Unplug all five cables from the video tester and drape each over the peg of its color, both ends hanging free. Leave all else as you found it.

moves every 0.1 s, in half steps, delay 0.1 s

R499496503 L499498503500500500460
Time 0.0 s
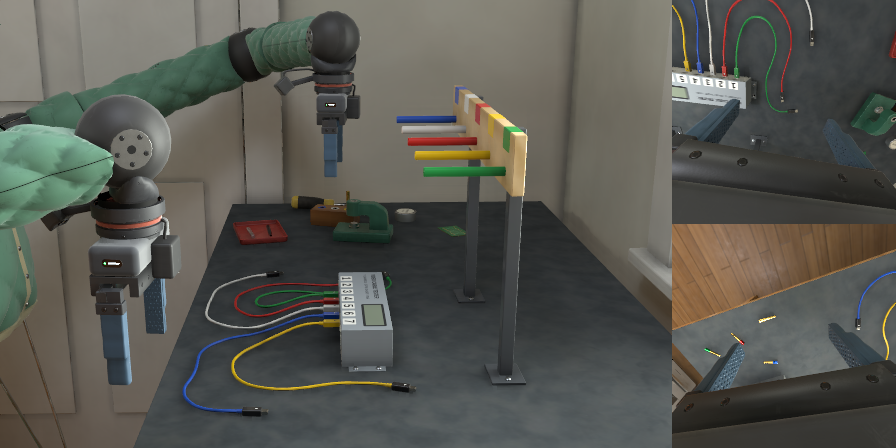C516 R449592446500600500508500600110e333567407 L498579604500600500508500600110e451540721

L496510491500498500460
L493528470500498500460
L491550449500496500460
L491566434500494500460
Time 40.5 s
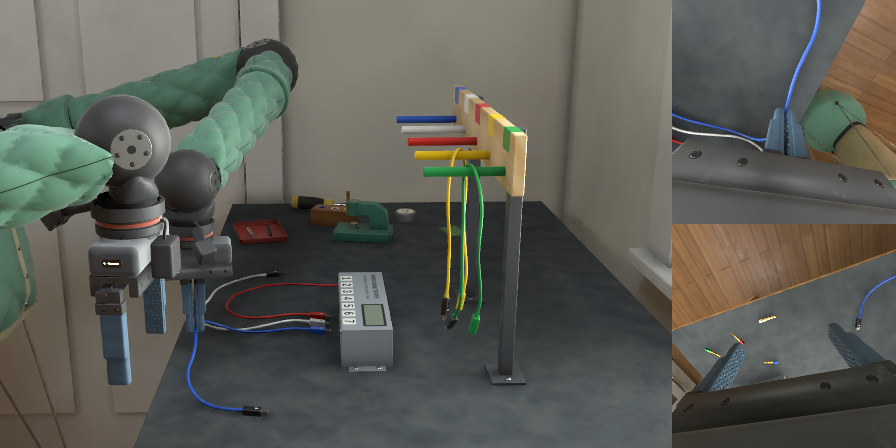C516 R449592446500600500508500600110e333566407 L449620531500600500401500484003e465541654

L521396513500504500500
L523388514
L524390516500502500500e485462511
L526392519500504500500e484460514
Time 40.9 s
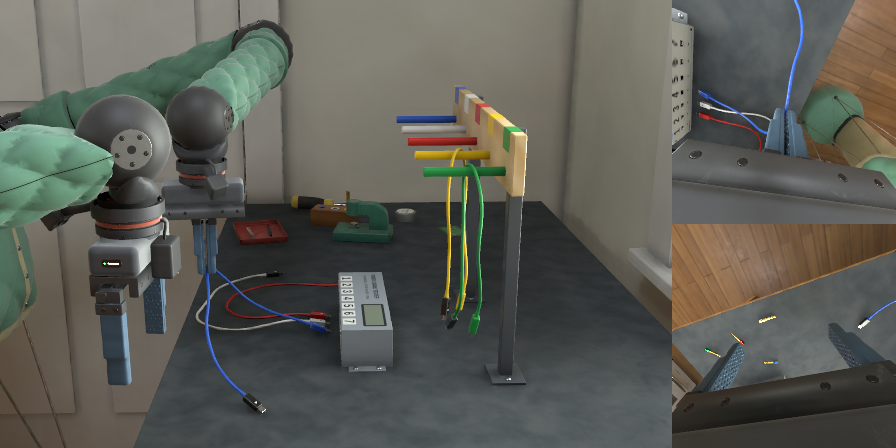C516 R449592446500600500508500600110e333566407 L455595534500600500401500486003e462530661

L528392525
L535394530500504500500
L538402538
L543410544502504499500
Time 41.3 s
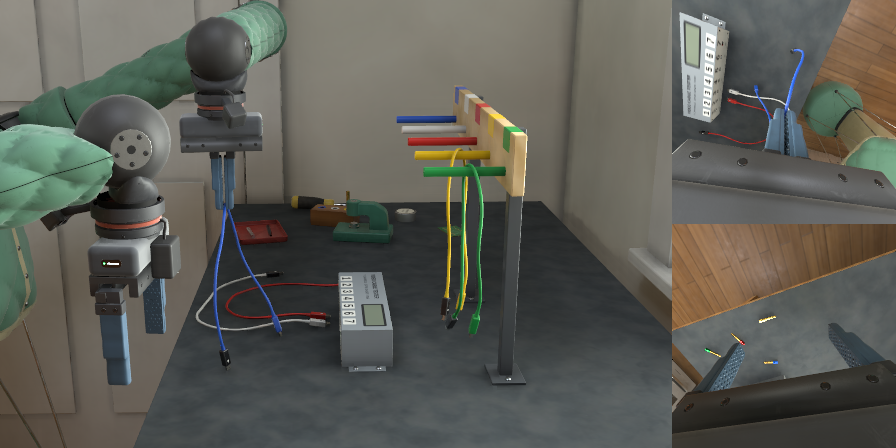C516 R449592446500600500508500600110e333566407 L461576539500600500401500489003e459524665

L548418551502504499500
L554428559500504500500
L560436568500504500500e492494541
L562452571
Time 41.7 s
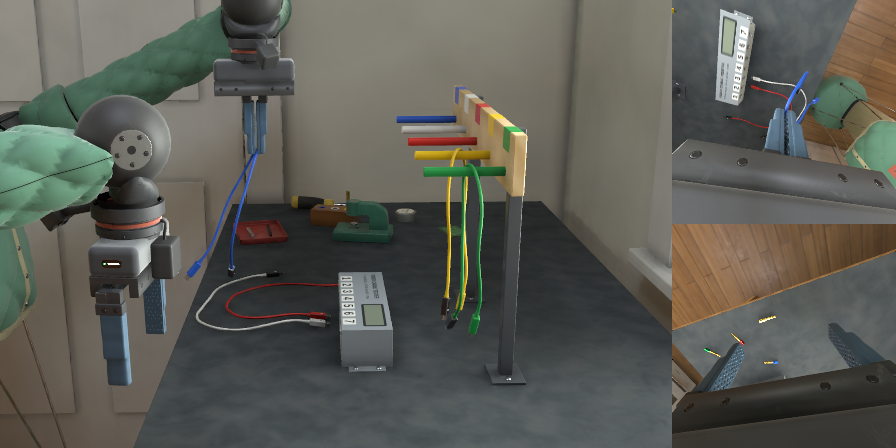C516 R449592446500600500508500600110e333566407 L472559550500600500400500492003e456519674

L565458579499504498500
L567470582499504498500
L568478586
L570486585502502499500
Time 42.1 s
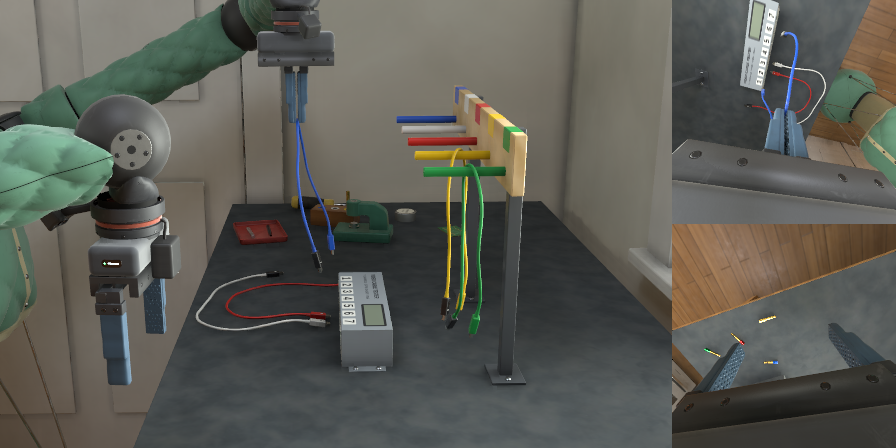C516 R449592446500600500508500600110e333566407 L487552567500600500400500495003e454520686

L571492587502504499500e500518539
L573496586500504500500e499518538
L575496581
L578498573500502500500
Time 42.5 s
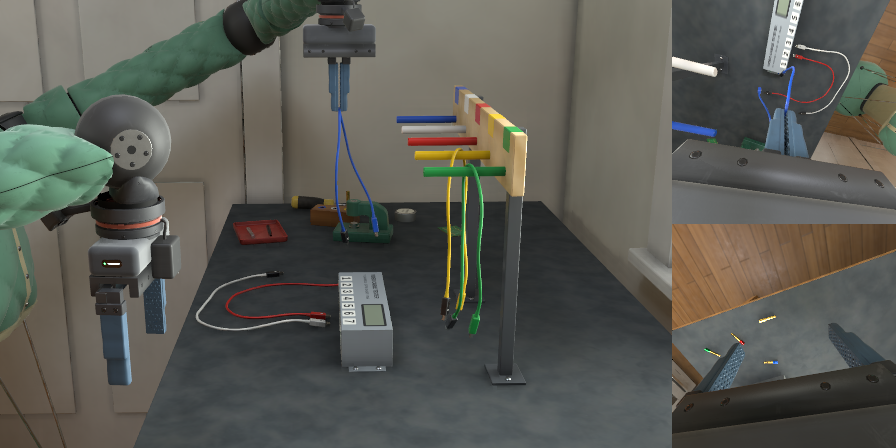C516 R449592446500600500508500600110e333566407 L503551585500600500400499497003e453523698

L583500564502504499500
L585504554
L585508544
L578510534
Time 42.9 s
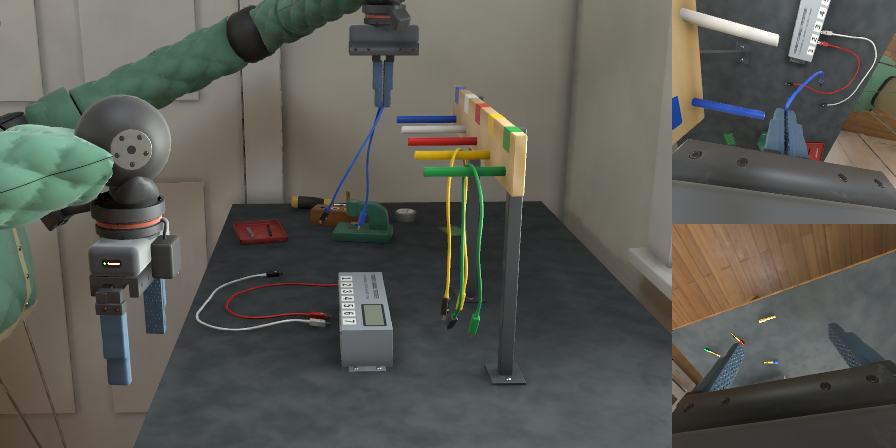C516 R449592446500600500508500600110e333567407 L521552598499600500400499499003e454527701

L570510524
L556508513
L544508507499502498500e514510463
L529508502
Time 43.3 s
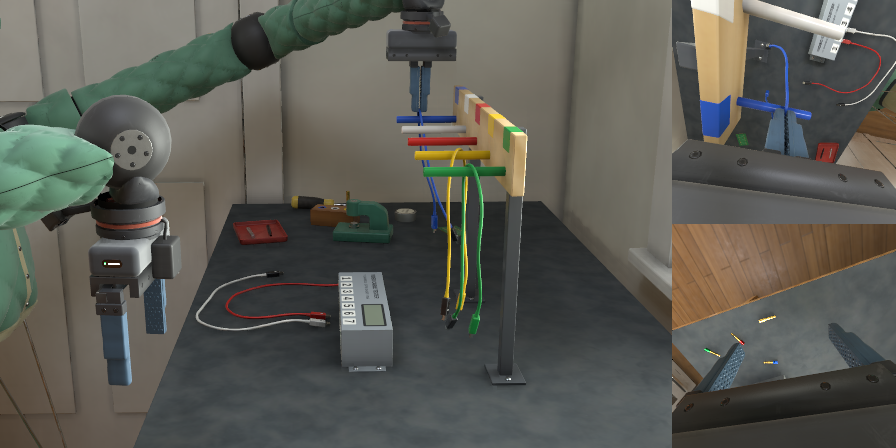C516 R449592446500600500508500600110e333567407 L536554602499600500400499499003e457530697

L519508503
hold
hold
hold
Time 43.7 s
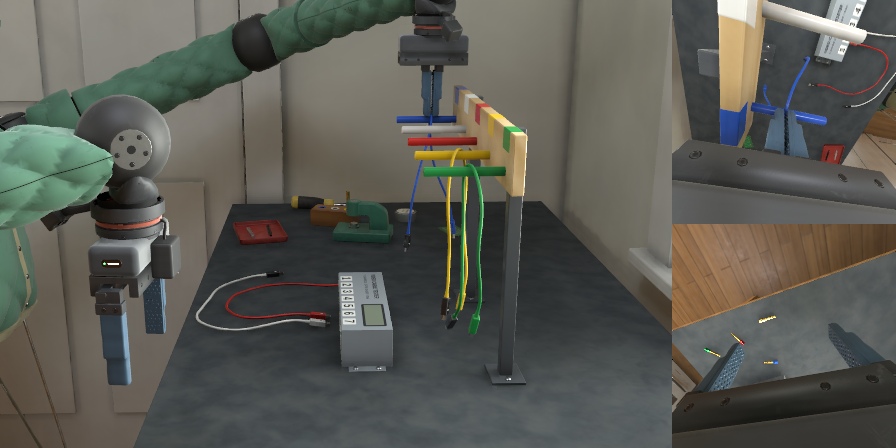C516 R449592446500600500508500600110e333567407 L539556602500600500400500499003e458531695

hold
hold
L499498503500500500510
hold
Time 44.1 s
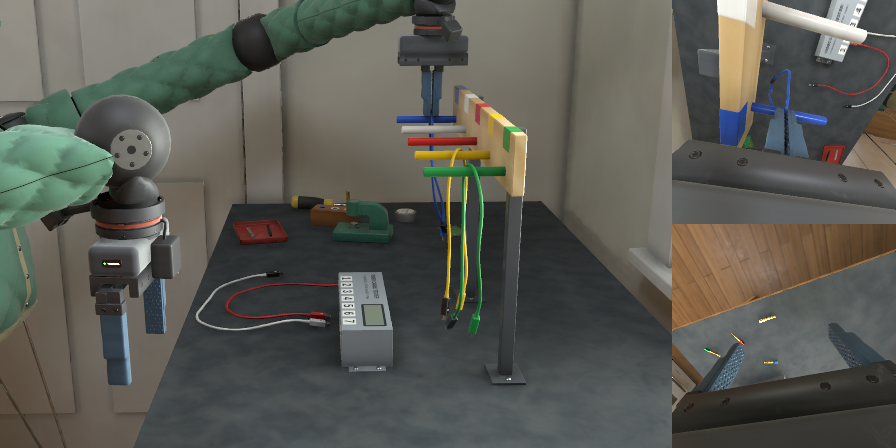C516 R449592446500600500508500600110e333567407 L539556602500600500400500500003e458531695

hold
hold
hold
hold
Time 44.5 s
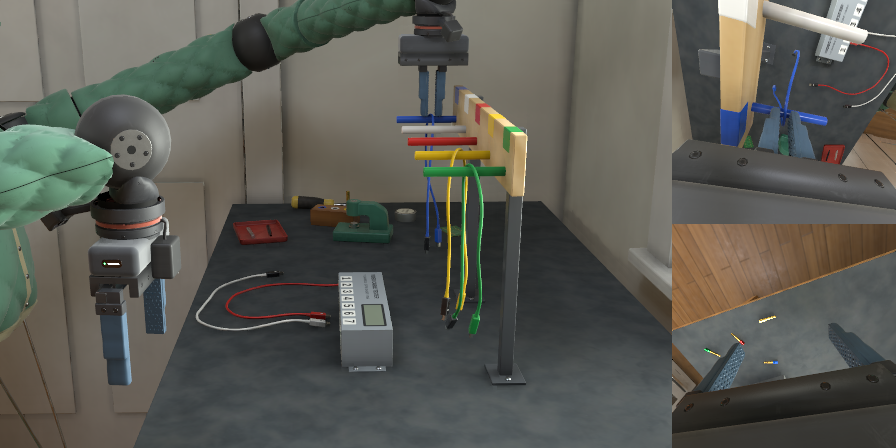C516 R449592446500600500508500600110e333567407 L539556602500600500400500500012e458531695

hold
hold
hold
hold
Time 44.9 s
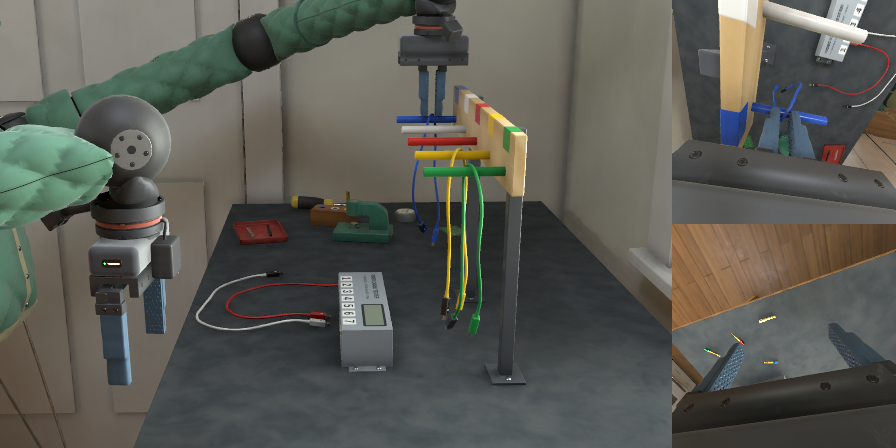C516 R449592446500600500508500600110e333567407 L539556602500600500400500499012e458531695

hold
L487476501500502500508
L471456499500506500500
L435464496499510498500
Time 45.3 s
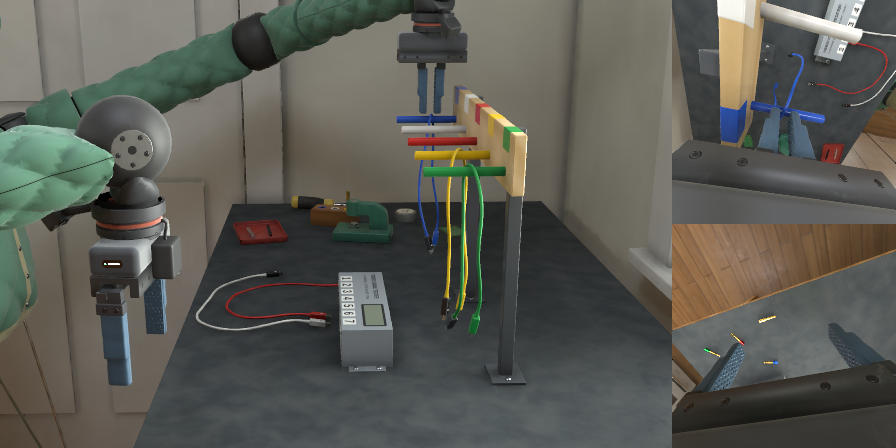C516 R449592446500600500508500600110e333567407 L538553602500600500400500501020e457530695

L404494494500512500500
L397522495500514500500
L400546491500514500500e495518539
L411566491499512503500e498526536
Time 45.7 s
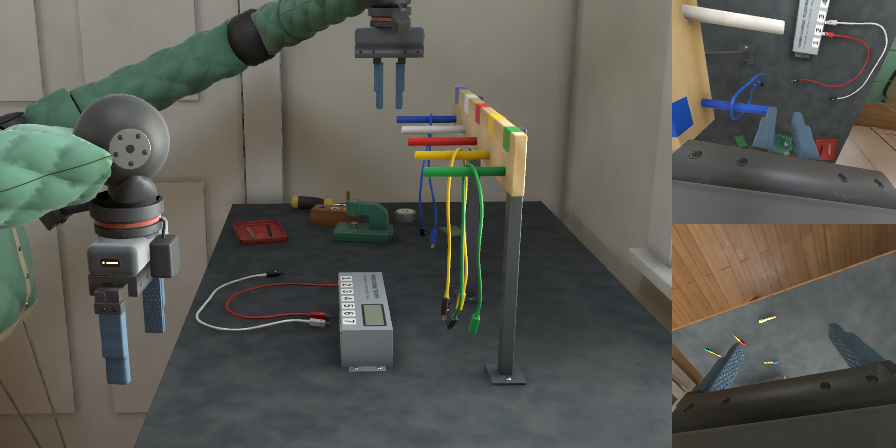C516 R449592446500600500508500600110e332567407 L519554600501600501401501510020e454529703

L416576493499512503500
L422582492499512503500
L422586492498514501500
L425584493500512500500
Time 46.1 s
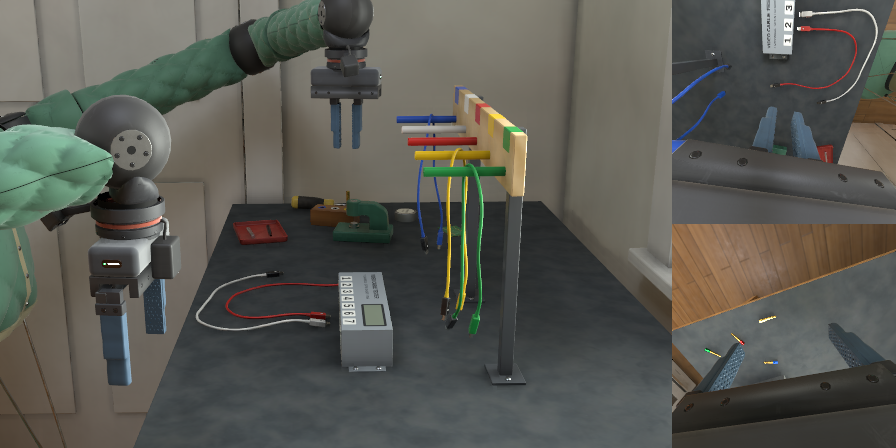C516 R449592446500600500508500600110e333567407 L502571598500600500402500519020e453535712

L425584493501512502500e507538512
L425584493499512503500e507536510
L425582493498512501500
L425584493500512500500
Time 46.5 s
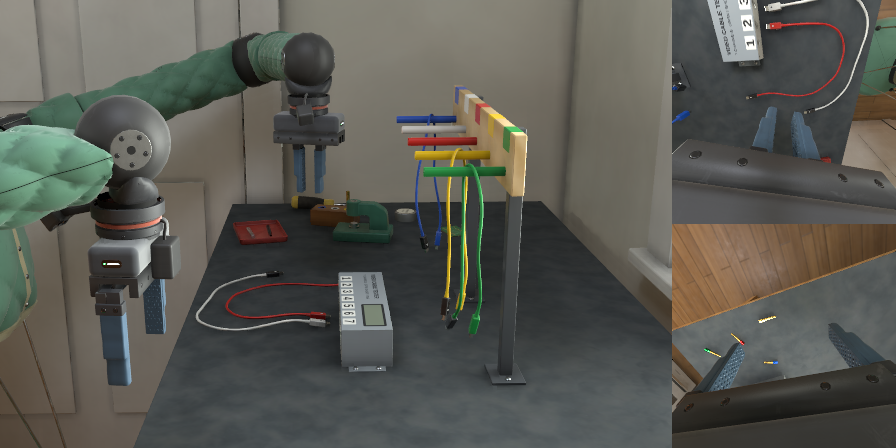C516 R449592446500600500508500600110e333567407 L484592596500600500404500529020e453544719

L427584493500512500500
L427582493498512501500
L427582493499514503500e513538494
L425582493501512502500
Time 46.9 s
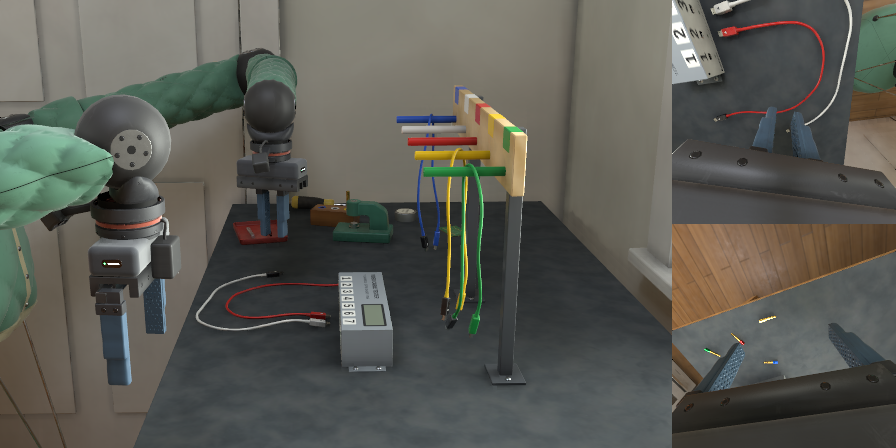C516 R449592446500600500508500600110e333567407 L471608594500600500407500537020e455550720

L428580495500512500500
L439568496500510500500
L457548497500508500500
L477524497
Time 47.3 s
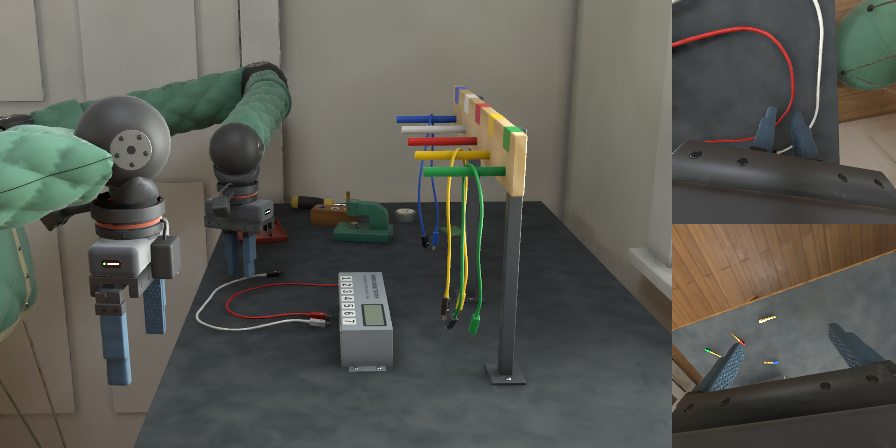C516 R449592446500600500508500600110e333567407 L457624593500600501410500544020e457557718

L489506500
hold
hold
hold
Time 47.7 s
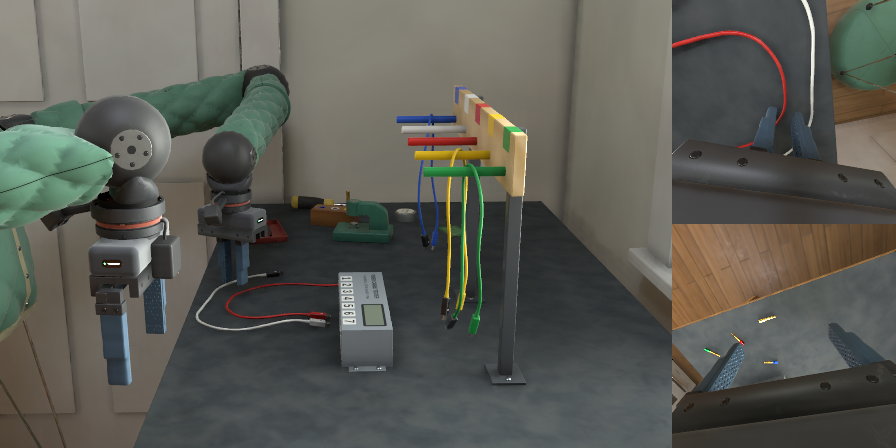C516 R449592446500600500508500600110e333567407 L455626592500600500411500545020e458559718

hold
L499510503
L501524502
L501526502
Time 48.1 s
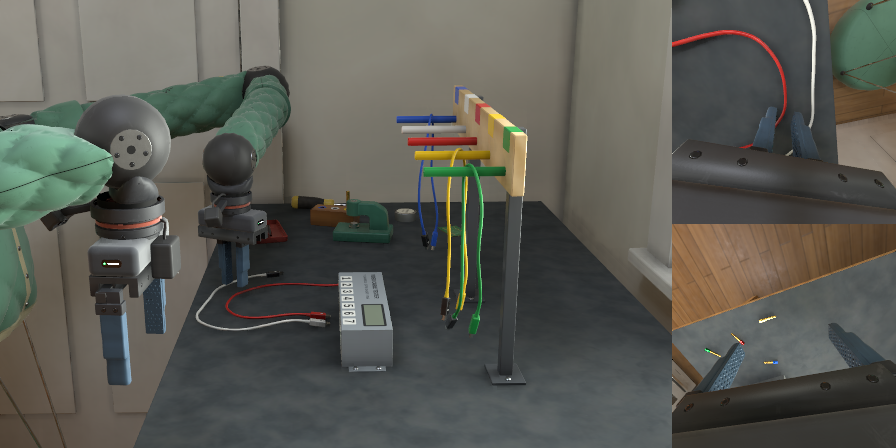C516 R449592446500600500508500600110e333567407 L456628592500600501411500545020e458560718

L498520501e506512493
L498512501e504504494
L498506501
L498502501
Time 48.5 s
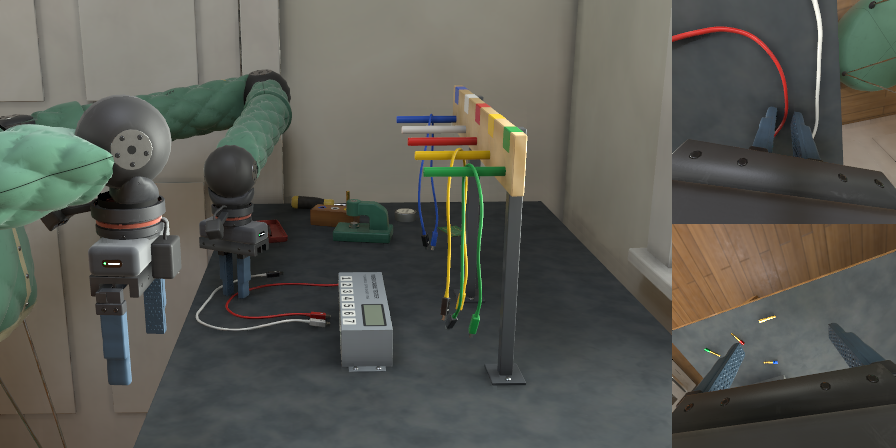C516 R449592446500600500508500600110e333567407 L456632592500600500411500545020e458562717

L498498501498500501480
L499498503
hold
hold
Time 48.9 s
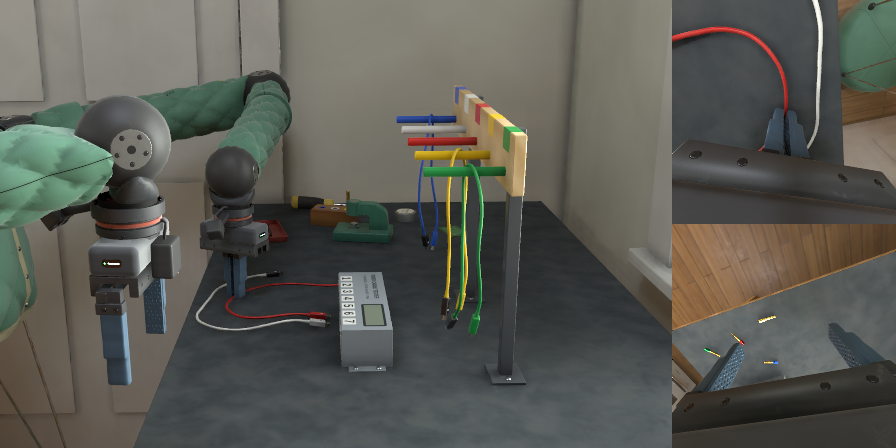C516 R449592446500600500508500600110e333567407 L456632592500600500411500545002e458562718

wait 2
L501488502
L503476501500498500500
L506462499500496500500
L508448499500494500500
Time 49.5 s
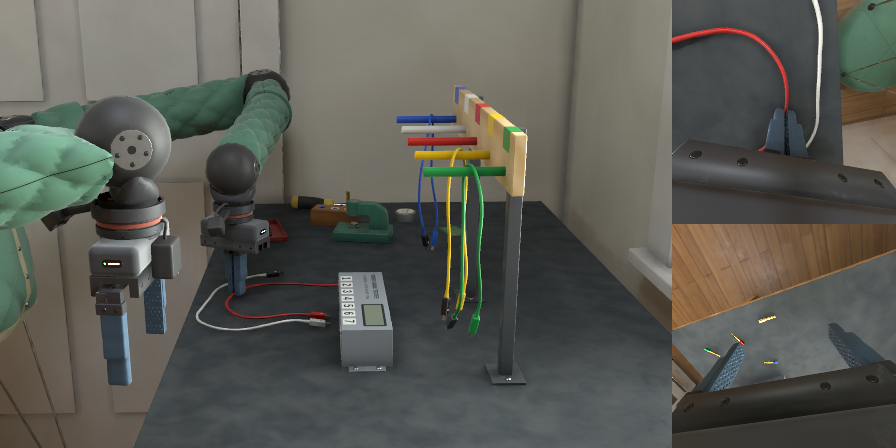C516 R449592446500600500508500600110e333567407 L456630592500600500411500545002e458561718

L512434497500494500500
L514422496500492500500
L518408496500490500500e494452492
L520396496500490500500
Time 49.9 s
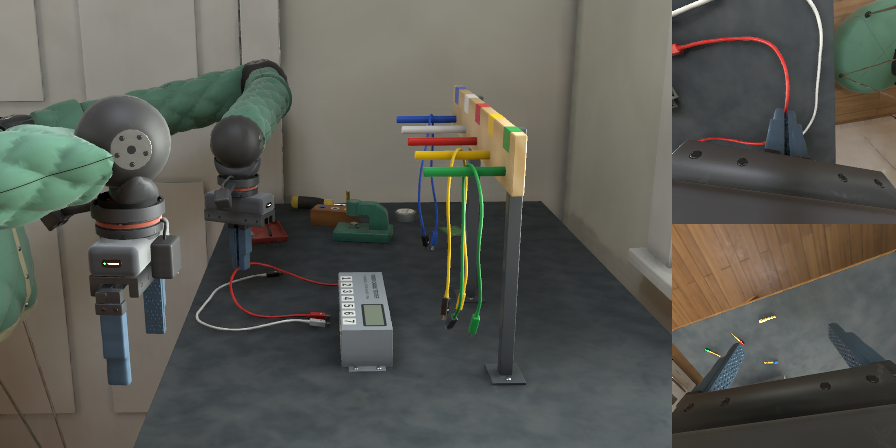C516 R449592446500600500508500600110e333567407 L459617591500600500408500540002e457555718

L524390494502490499500
L524388494502490499500
L526392491500488500500e493450479
L530388489499488498500e493448475
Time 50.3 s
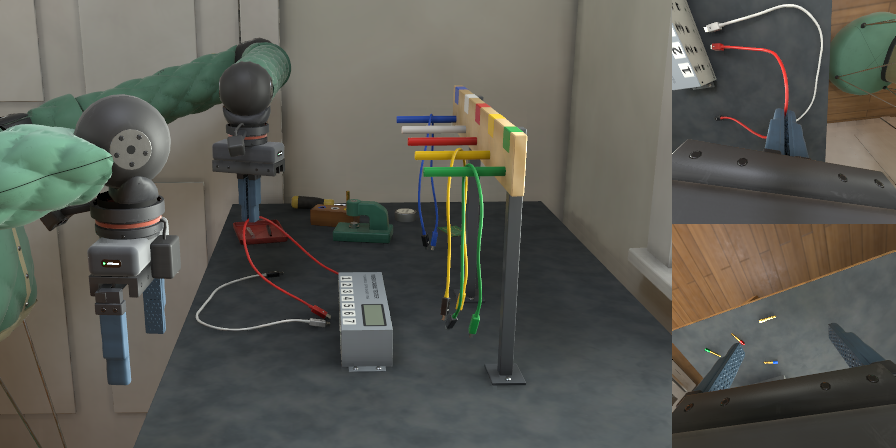C516 R449592446500600500508500600110e333567407 L464595590500600501406499533002e455543715

L535392485499488498500e497454469
L539398479500488500500e501458458
L547406473500486500500e504460448
L553416466500486500500e507466442
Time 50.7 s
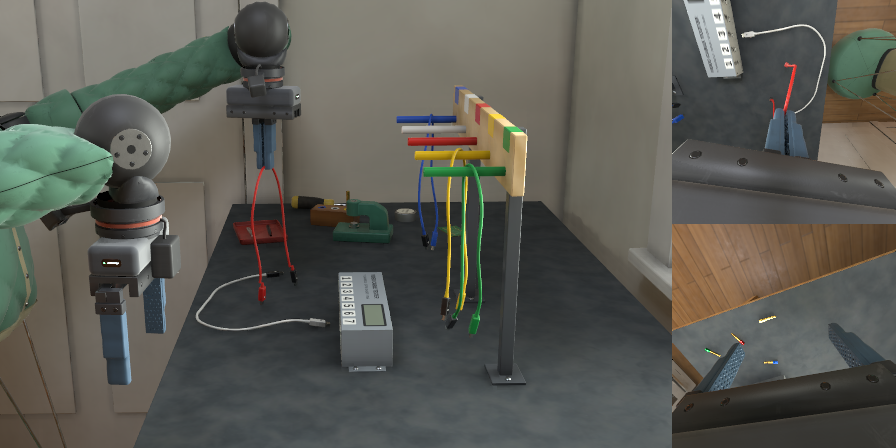C516 R449592446500600500508500600110e333567407 L472572586500600500403500524002e453532710

L560426458499486498500e512472432
L567438453499488498500e514476422
L573452446499488498500
L575462443499488498500
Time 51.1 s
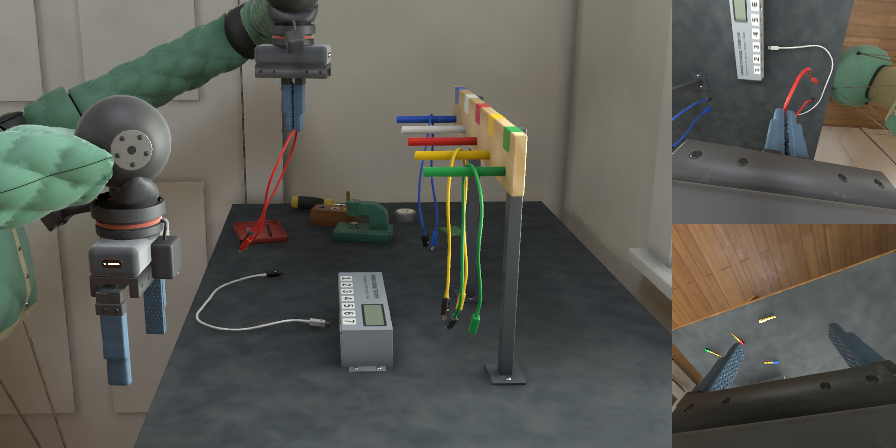C516 R449592446500600500508500600110e333566407 L485557577499600500401499514002e454525698

L583474440499488498500
L587486440499488498500
L593494444501490497500
L595500452501492497500
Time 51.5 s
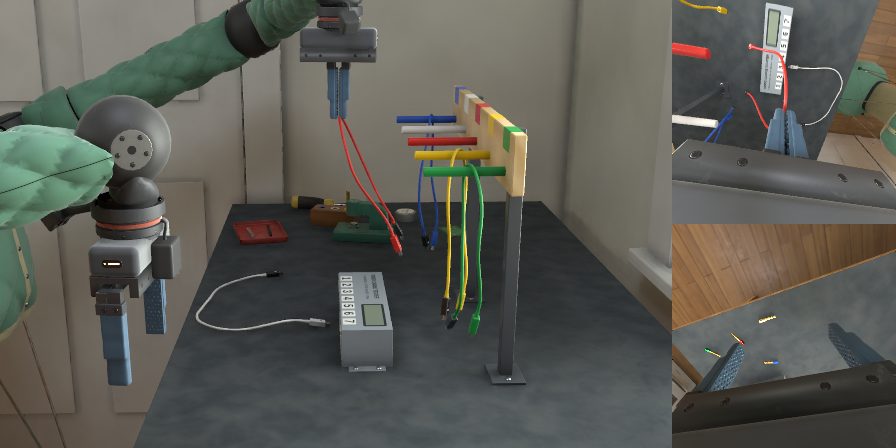C516 R449592446500600500508500600110e333566407 L503551564499600500400499505002e457523679

L592504462499494498500e512516403
L589510470499496498500e508518405
L583512479499496498500
L573512488
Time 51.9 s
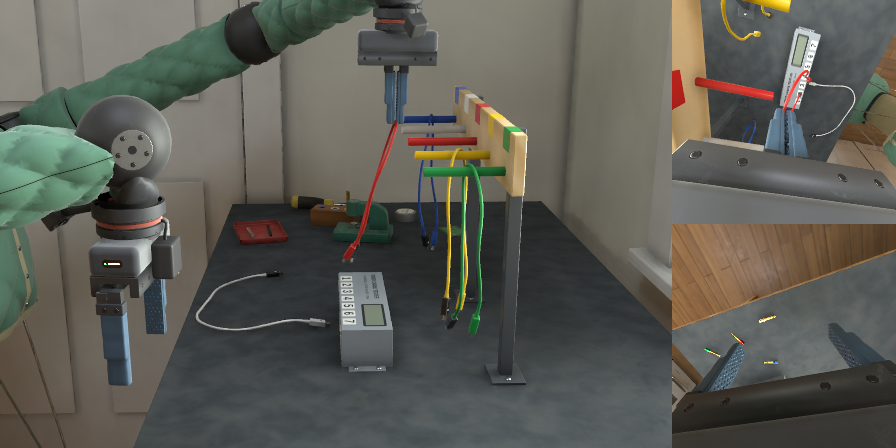C516 R449592446500600500508500600110e333566407 L523552554499600500400499501002e459525661

L559510496
L546512500
L532512503501500497500
L519510505
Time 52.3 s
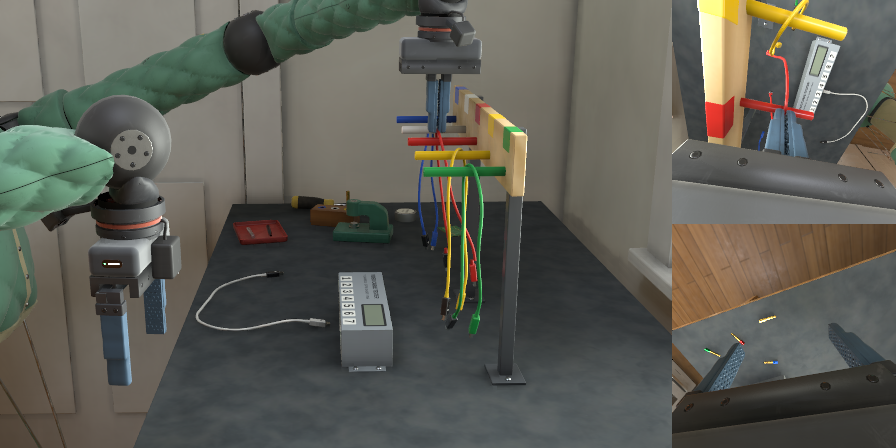C516 R449592446500600500508500600110e333566407 L537554552499600500400499499002e460528650

L511504504
L501500502
hold
hold
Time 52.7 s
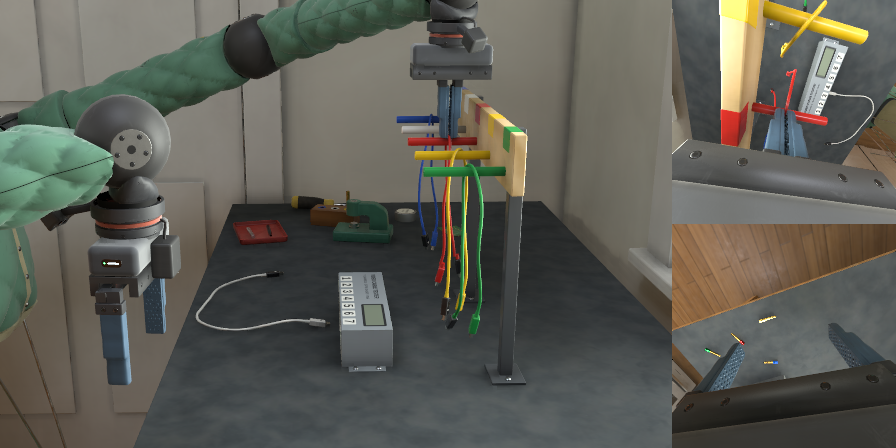C516 R449592446500600500508500600110e333566407 L540556552500600501400500499002e460529648

hold
L496498502500500500511
hold
hold
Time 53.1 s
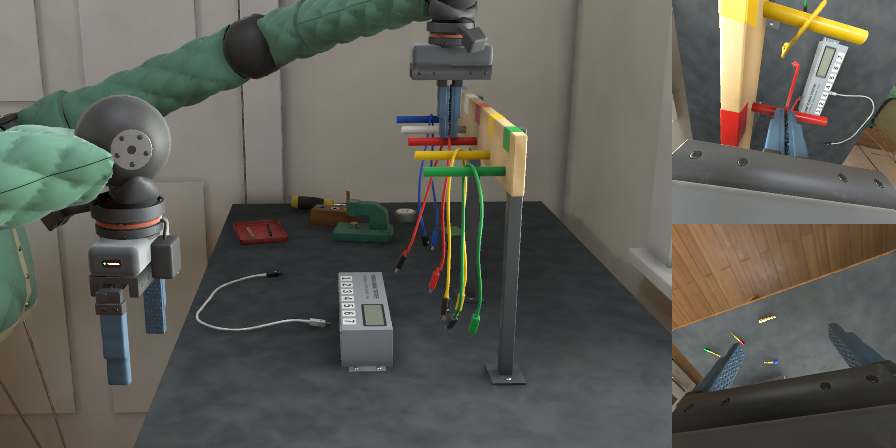C516 R449592446500600500508500600110e333566407 L540556552500600501400500499002e460529648

hold
hold
hold
hold
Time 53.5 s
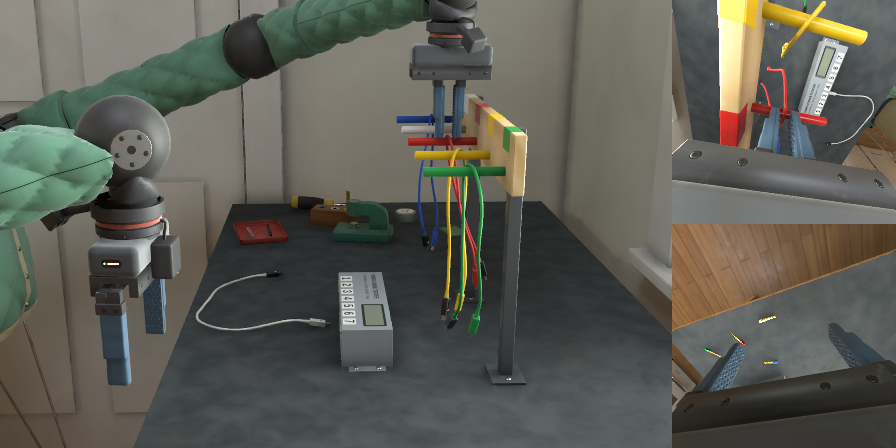C516 R449592446500600500508500600110e333566407 L540556552500600501400500499013e460529647

hold
hold
hold
hold
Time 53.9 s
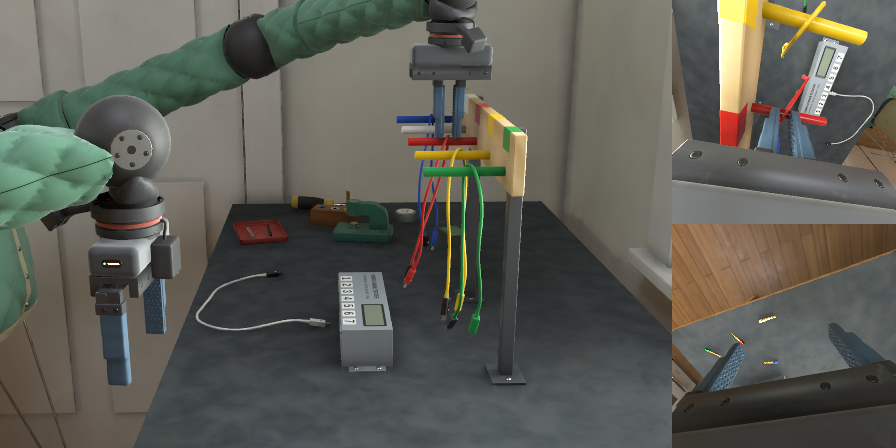C516 R449592446500600500508500600110e333566407 L540556552500600501400500499013e460529648

L489476505498500501507
L473456508
L438464514499498498500
L407490521
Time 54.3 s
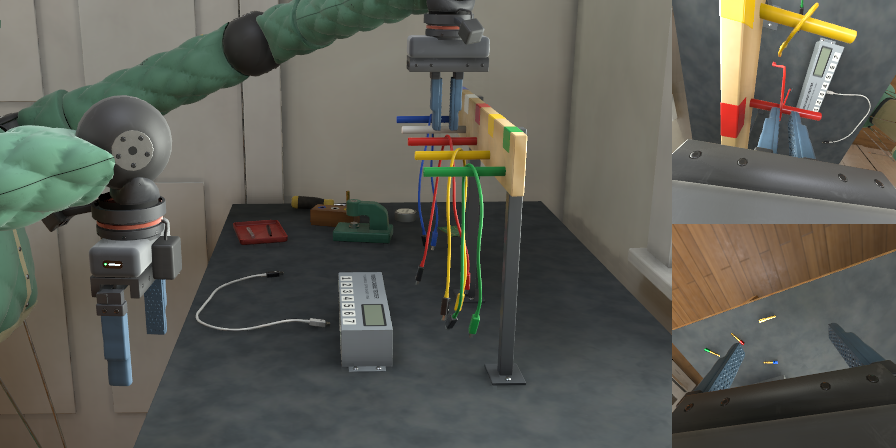C516 R449592446500600500508500600110e333566407 L538552552499600500400499499019e460527649

L395518524
L397536523
L406556519
L413566516e507524547
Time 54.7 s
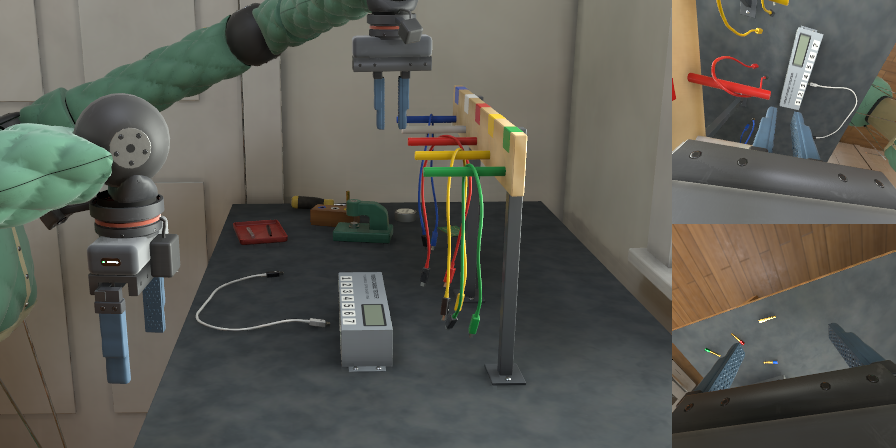C516 R449592446500600500508500600110e333566407 L517555557501600500400501499020e459525667

L417574515e507526541
L418574516
L417576519499498503500
L418576518
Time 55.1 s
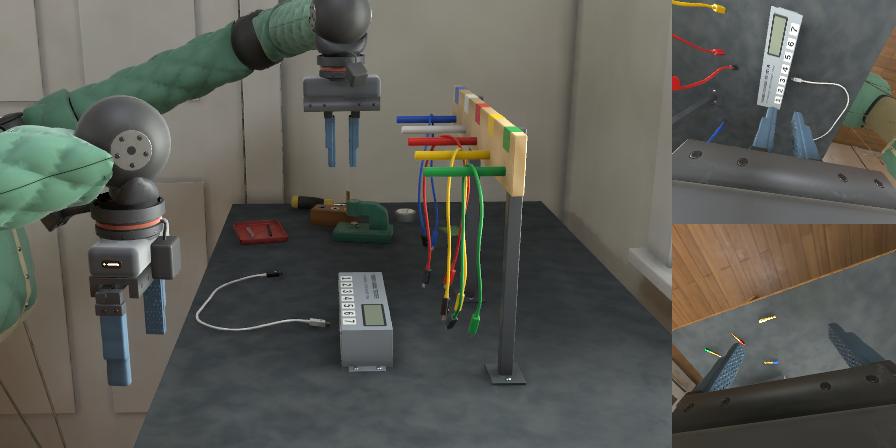C516 R449592445500600500508500600110e333567407 L500570559501600500400501499020e460529680

L420576517
L420578517
L418578516e507528516
L419572516
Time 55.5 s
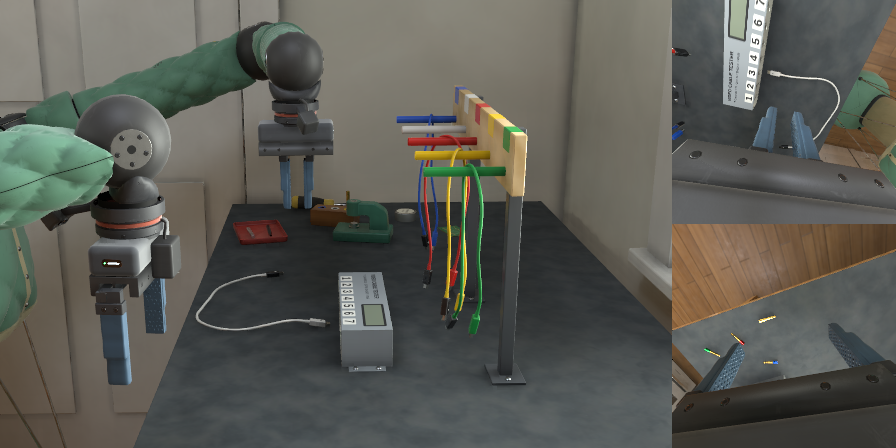C516 R449592446500600500508500600110e333567407 L482587563500600500400500498020e461535688

L419574516500498500500
L420576517
L420576517
L420574517
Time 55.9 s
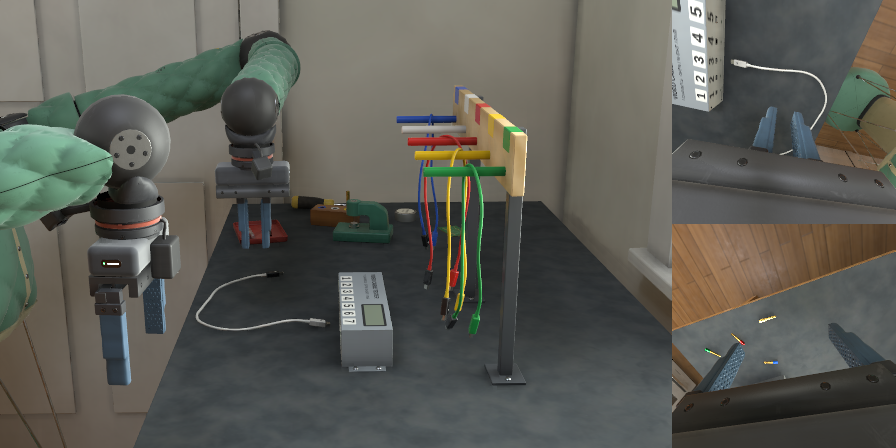C516 R449592446500600500508500600110e333566407 L464606566501600500400501497020e462542693

L420574517e509530496
L420572517e509528492
L434558514e510528493
L452542510501498502500e510524493
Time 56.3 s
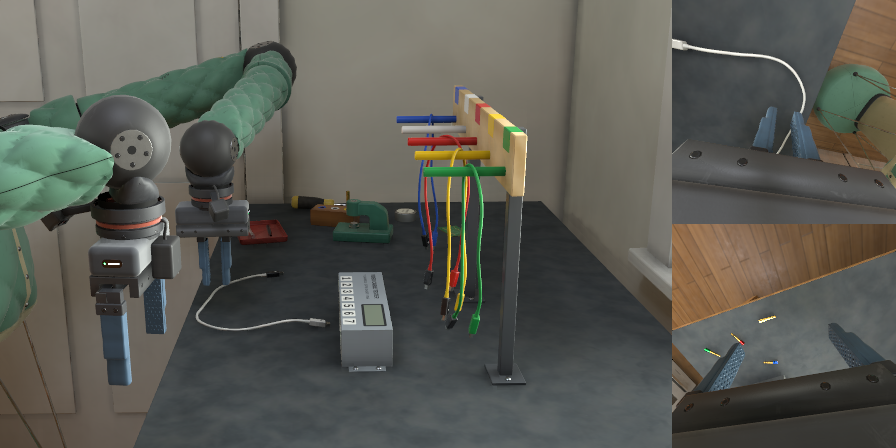C516 R449592446500600500508500600110e333567407 L449620569501600500400501497020e463545693

L475520507
hold
hold
hold
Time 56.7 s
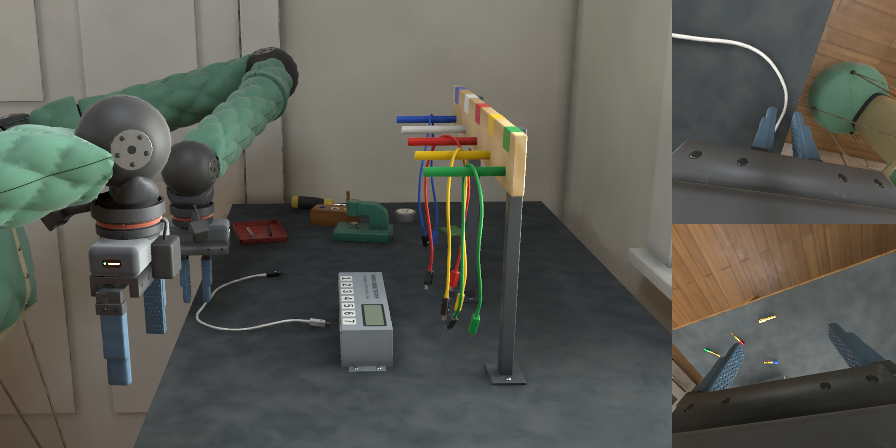C516 R449592446500600500508500600110e333566407 L443626571500600501400500496020e464548693

L498512501
L498524501
L498526501
L499520503
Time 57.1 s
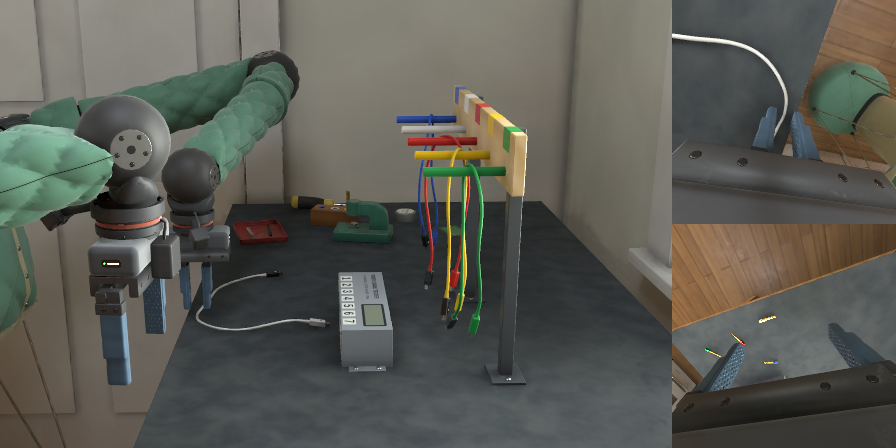C516 R449592446500600500508500600110e333566407 L443629570500600501400500496020e464550692

L499514503
L498506501
L498502501
hold
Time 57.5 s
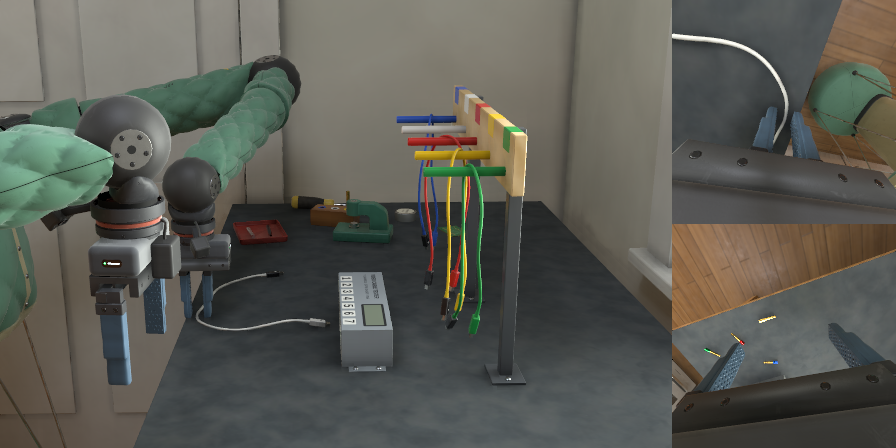C516 R449592446500600500508500600110e333566407 L443632570500600501400500496020e465552692

L499498503498500501480
hold
hold
hold
hold
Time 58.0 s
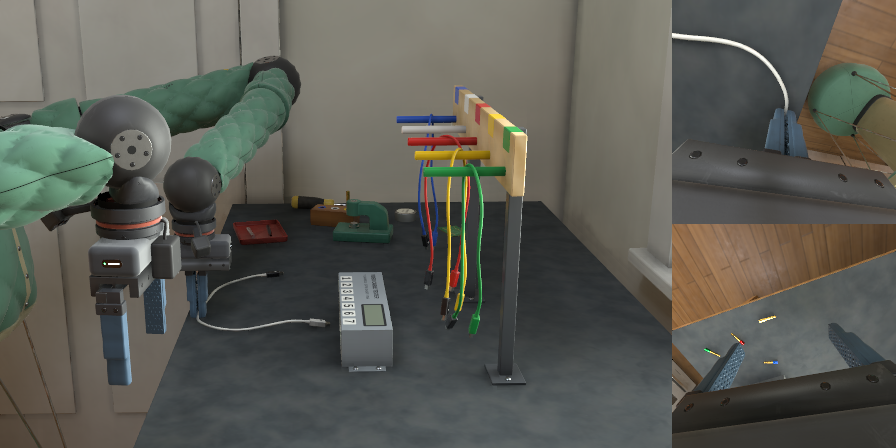C516 R449592446500600500508500600110e333566407 L443632571500600500400500496002e465552692

hold
L501490502
L503478501
L505462502
L507450501
L512440501e492470501
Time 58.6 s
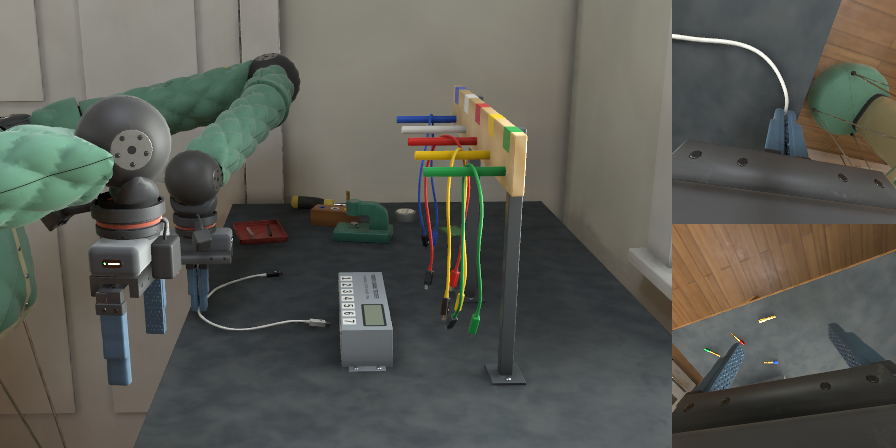C516 R449592446500600500508500600110e333566407 L444628571500600500400500496002e464550693

L514428503502502499500
L517410504
L519402503
L521398504
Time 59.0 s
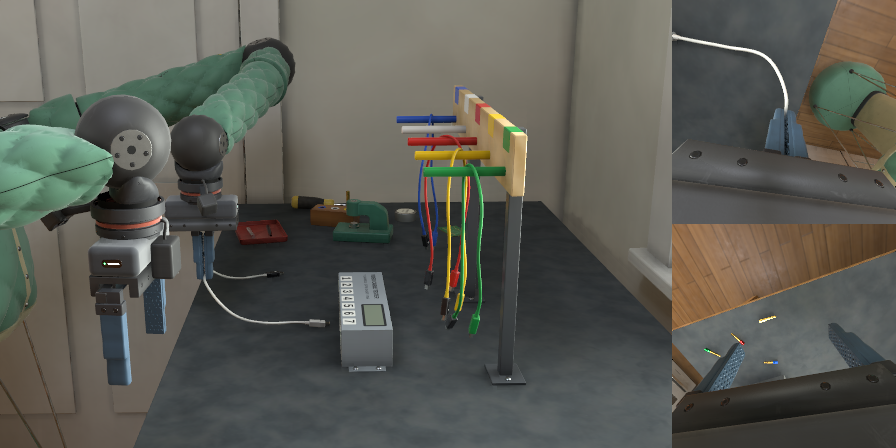C516 R449592446500600500508500600110e333567407 L447613571500600501400500497002e462542695

L521396504e486460502
L526392504e485458500
L528396503500502500500e486462497
L532402503e488468497
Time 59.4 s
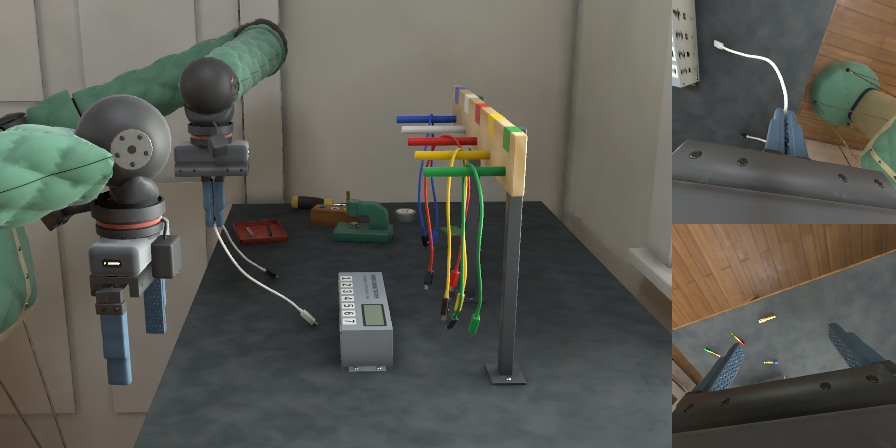C516 R449592446500600500508500600110e333566407 L452591571500600500400500497002e458532697

L537400504e489470494
L544406505e492474491
L553410505e494478487
L562420508e496484486
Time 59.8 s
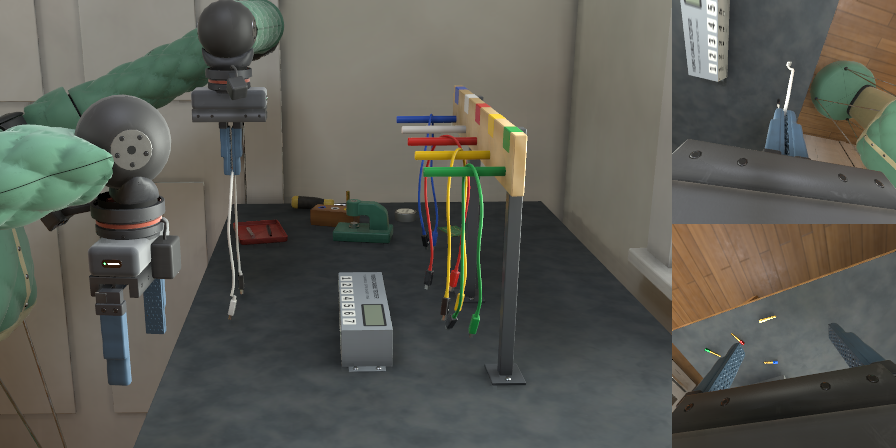C516 R449592446500600500508500600110e333566407 L460571571499600500400499497002e454525697

L570430511499502498500e499490483
L577444510e505498481
L587454510e508500474
L593468512e511506471
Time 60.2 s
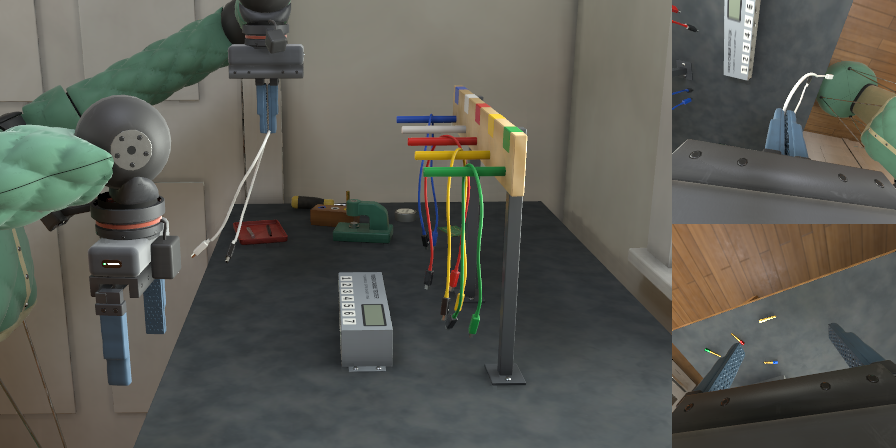C516 R449592446500600500508500600110e333566407 L476556573500600500400500498002e453522696

L595476513e512510468
L601484512e517516464
L602490510e517516460
L603496512e519518454
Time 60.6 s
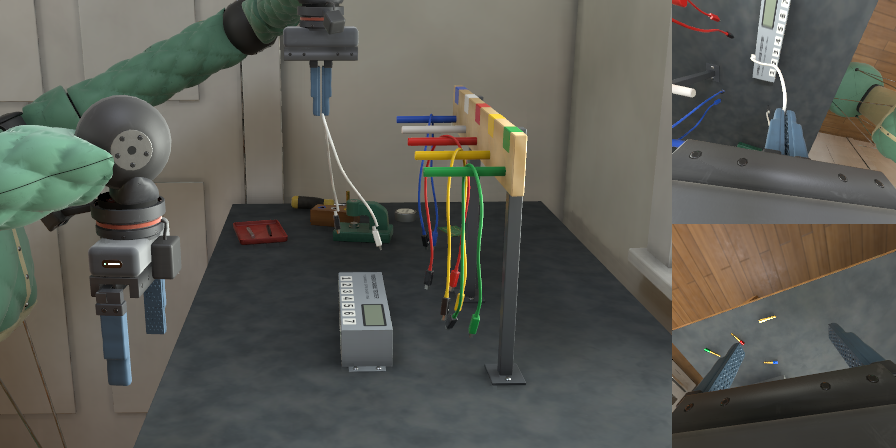C516 R449592446500600500508500600110e333566407 L497551575499600500400499498002e455523692

L602500510e521520447
L597506508499502498500e520520445
L595510507
L581510506
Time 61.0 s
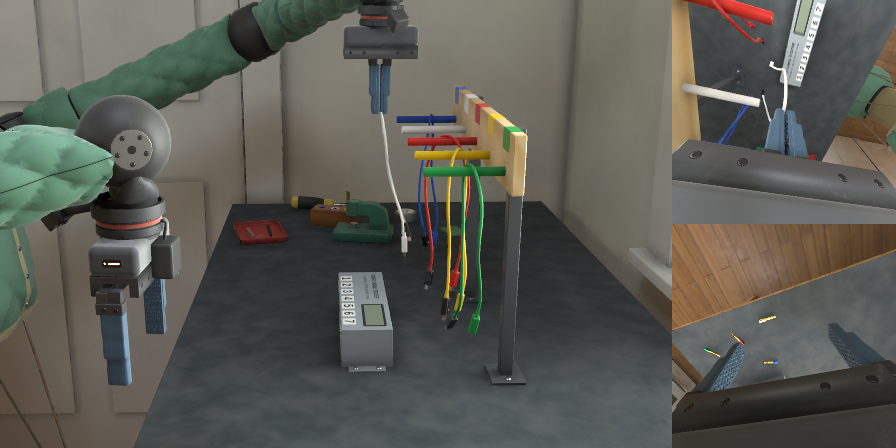C516 R449592446500600500508500600110e333567407 L522552577499600500400499499002e458526682

L570510504501500497500
L556510504
L543512503
L529510502
